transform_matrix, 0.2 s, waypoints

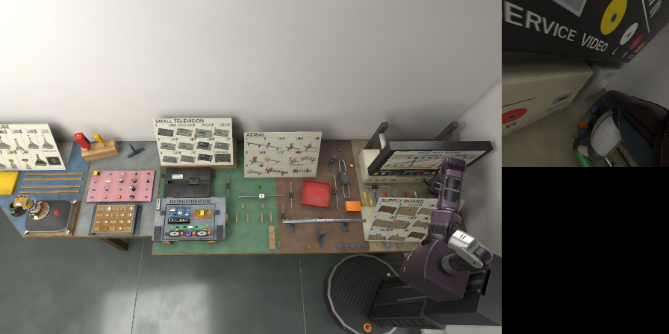R 53 -595 765, 12 -8 -99, -53 -85 0, 5, tips 15 26 90, 15 49 92, 6 37 57, -8 33 52, -18 33 46. Base. Camera 596 546 2472, 22 -38 -90, -85 -52 1
matrix: 0.838 -0.533 0.117 0.053 -0.527 -0.846 -0.077 -0.595 0.140 0.003 -0.990 0.765; gripper: 0.005; thumb: 0.015 0.026 0.090; index: 0.015 0.049 0.092; middle: 0.006 0.037 0.057; ring: -0.008 0.033 0.052; little: -0.018 0.033 0.046
base: 0.000 0.000 0.000

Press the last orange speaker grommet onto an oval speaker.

matrix: 0.839 -0.531 0.118 0.053 -0.525 -0.847 -0.081 -0.594 0.143 0.006 -0.990 0.784; gripper: 0.000; thumb: 0.014 0.028 0.089; index: 0.016 0.046 0.091; ring: -0.008 0.034 0.051
